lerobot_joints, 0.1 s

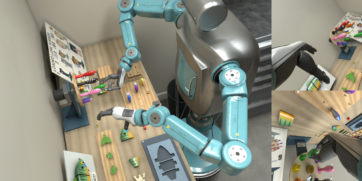R joints 92 46 -115 125 -1 -50 -32, 533 -119 144, 100 1 -4, -4 71 -70, 6, tips 15 32 124, 16 60 125, 7 44 63. L joints 83 67 -73 124 47 -39 44, 535 186 264, 45 -25 -86, -74 43 -51, 96, tips 15 12 123, 21 -106 124, 4 -106 125. Torso joints 332. Base. Camera 550 783 1182, -13 -61 -78, -95 29 -8
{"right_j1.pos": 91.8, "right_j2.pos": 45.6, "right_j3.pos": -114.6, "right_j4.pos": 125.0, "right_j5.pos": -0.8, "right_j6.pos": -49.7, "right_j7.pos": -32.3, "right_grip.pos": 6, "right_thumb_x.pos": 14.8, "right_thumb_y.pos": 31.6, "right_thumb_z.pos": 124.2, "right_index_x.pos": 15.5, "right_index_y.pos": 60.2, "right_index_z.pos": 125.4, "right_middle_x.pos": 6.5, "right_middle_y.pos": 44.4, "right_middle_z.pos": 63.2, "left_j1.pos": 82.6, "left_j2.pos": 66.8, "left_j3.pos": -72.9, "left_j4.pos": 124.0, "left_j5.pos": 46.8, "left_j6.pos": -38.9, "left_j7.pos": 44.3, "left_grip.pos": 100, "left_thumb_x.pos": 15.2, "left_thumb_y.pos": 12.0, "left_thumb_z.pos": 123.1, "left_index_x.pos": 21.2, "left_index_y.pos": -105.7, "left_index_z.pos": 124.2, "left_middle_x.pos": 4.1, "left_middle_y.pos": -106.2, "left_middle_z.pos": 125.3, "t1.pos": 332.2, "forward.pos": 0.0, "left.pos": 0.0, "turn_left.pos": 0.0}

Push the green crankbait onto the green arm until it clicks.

{"right_j1.pos": 90.8, "right_j2.pos": 45.4, "right_j3.pos": -114.0, "right_j4.pos": 123.1, "right_j5.pos": -2.4, "right_j6.pos": -48.0, "right_j7.pos": -31.5, "right_grip.pos": 0, "right_thumb_x.pos": 16.1, "right_thumb_y.pos": 45.9, "right_thumb_z.pos": 119.5, "right_index_x.pos": 17.6, "right_index_y.pos": 47.0, "right_index_z.pos": 120.7, "right_middle_x.pos": 6.4, "right_middle_y.pos": 44.4, "right_middle_z.pos": 63.1, "left_j1.pos": 82.6, "left_j2.pos": 66.8, "left_j3.pos": -72.9, "left_j4.pos": 124.0, "left_j5.pos": 46.7, "left_j6.pos": -38.9, "left_j7.pos": 44.3, "left_grip.pos": 100, "left_thumb_x.pos": 15.2, "left_thumb_y.pos": 12.0, "left_thumb_z.pos": 123.1, "left_index_x.pos": 21.2, "left_index_y.pos": -105.7, "left_index_z.pos": 124.2, "left_middle_x.pos": 4.1, "left_middle_y.pos": -106.2, "left_middle_z.pos": 125.3, "t1.pos": 332.3, "forward.pos": 0.2, "left.pos": 0.0, "turn_left.pos": 0.0}
